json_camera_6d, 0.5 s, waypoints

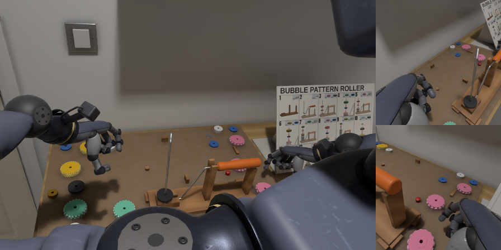R 273 156 867, -49 81 31, -49 -55 67, 46, tips 12 5 123, 15 89 123, 6 44 75, -10 40 67, -21 39 59. L -168 82 644, 35 81 48, -19 56 -81, 34, tips 15 -13 109, 15 -80 111, 6 -44 74, -10 -40 66, -22 -39 59. Base. Camera 670, 11 -81 -58
{"right": {"position": [0.273, 0.156, 0.867], "rotation": [-0.716, -0.180, -0.674, -0.494, -0.551, 0.672], "gripper": 0.046, "thumb": [0.012, 0.005, 0.123], "index": [0.015, 0.089, 0.123], "middle": [0.006, 0.044, 0.075], "ring": [-0.010, 0.040, 0.067], "little": [-0.021, 0.039, 0.059]}, "left": {"position": [-0.168, 0.082, 0.644], "rotation": [0.919, -0.190, -0.346, -0.189, 0.558, -0.808], "gripper": 0.034, "thumb": [0.015, -0.013, 0.109], "index": [0.015, -0.080, 0.111], "middle": [0.006, -0.044, 0.074], "ring": [-0.010, -0.040, 0.066], "little": [-0.022, -0.039, 0.059]}, "base": [0.000, 0.000, 0.000]}

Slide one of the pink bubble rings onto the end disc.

{"right": {"position": [0.246, 0.200, 0.883], "rotation": [-0.712, -0.176, -0.679, -0.502, -0.549, 0.668], "gripper": 0.046, "thumb": [0.012, 0.005, 0.123], "index": [0.015, 0.088, 0.123], "middle": [0.006, 0.044, 0.075], "ring": [-0.010, 0.040, 0.066], "little": [-0.021, 0.040, 0.059]}, "left": {"position": [-0.167, 0.082, 0.644], "rotation": [0.918, -0.189, -0.347, -0.191, 0.557, -0.808], "gripper": 0.033, "thumb": [0.015, -0.013, 0.109], "index": [0.015, -0.080, 0.111], "middle": [0.006, -0.044, 0.073], "ring": [-0.010, -0.040, 0.066], "little": [-0.021, -0.039, 0.059]}, "base": [0.000, 0.000, 0.001]}
